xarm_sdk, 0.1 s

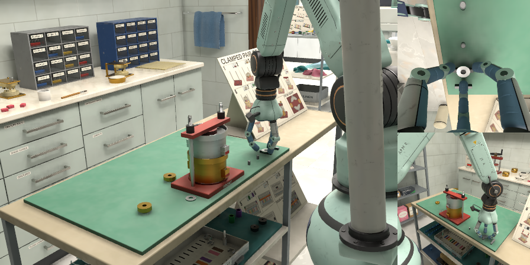R 337 -239 34, 0 0 -100, 87 -50 0, 35, tips 0 -26 147, 22 12 147, -22 12 146. Base. Camera -246 839 499, 58 -75 -32, -80 -60 -4
arm.set_servo_cartesian([337.0, -238.7, 33.9, 179.9, 0.2, 60.2])
arm.set_gripper_position(210)
arm.move_thumb(0.0, -25.7, 146.7)
arm.move_index(22.4, 12.4, 146.9)
arm.move_middle(-22.3, 12.3, 146.1)
base.move(0.0, 0.0, 0.0)

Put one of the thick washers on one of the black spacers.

arm.set_servo_cartesian([337.0, -238.7, 27.9, 179.8, 0.2, 60.2])
arm.set_gripper_position(212)
arm.move_thumb(0.0, -26.3, 146.7)
arm.move_index(23.0, 12.8, 147.0)
arm.move_middle(-22.3, 12.7, 146.2)
base.move(-0.1, 0.0, 0.0)
